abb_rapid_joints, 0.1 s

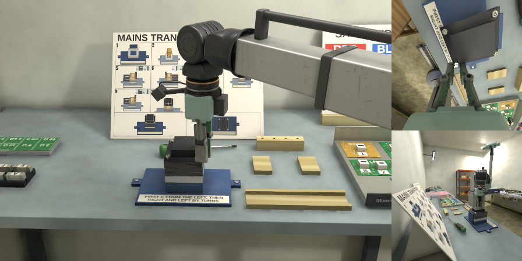R joints 42 93 139 139 0 -93 -27, 601 -490 104, 0 0 -100, -26 -97 0, 13. Torso joints 608. Base. Camera 566 285 505, 6 -91 -41, -100 -6 -2
MoveAbsJ [41.6,92.6,139.0,139.0,-0.1,-92.5,-26.7], vmax, fine, tool0;
g_MoveTo 12.8;
Set_torso [608.1];
Set_base [0.0,0.0,0.0];

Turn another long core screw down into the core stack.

MoveAbsJ [41.6,92.6,139.3,139.3,-0.1,-92.5,-28.8], vmax, fine, tool0;
g_MoveTo 0.0;
Set_base [0.1,0.0,0.0];
